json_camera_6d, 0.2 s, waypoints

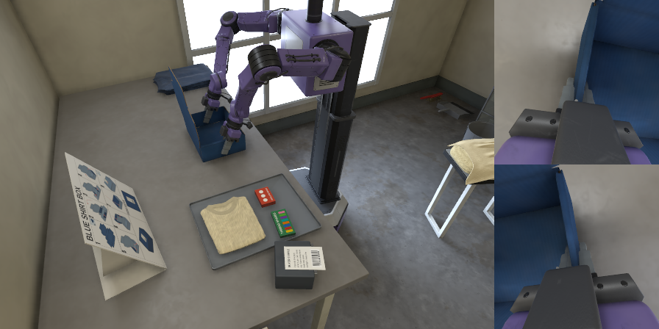R -209 -228 1563, -36 80 48, -39 -60 70, 14. L -103 -64 1377, -36 80 49, -39 -60 70, 14. Base. Camera 894, -5 -75 -66
{"right": {"position": [-0.209, -0.228, 1.563], "rotation": [-0.847, -0.059, -0.528, -0.393, -0.598, 0.698], "gripper": 0.014}, "left": {"position": [-0.103, -0.064, 1.377], "rotation": [-0.849, -0.059, -0.525, -0.390, -0.600, 0.698], "gripper": 0.014}, "base": [0.000, 0.000, 0.000]}

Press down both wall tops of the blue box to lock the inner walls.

{"right": {"position": [-0.210, -0.214, 1.578], "rotation": [-0.850, -0.045, -0.524, -0.396, -0.601, 0.694], "gripper": 0.008}, "left": {"position": [-0.104, -0.050, 1.389], "rotation": [-0.853, -0.049, -0.520, -0.392, -0.599, 0.699], "gripper": 0.008}, "base": [0.000, 0.000, 0.000]}
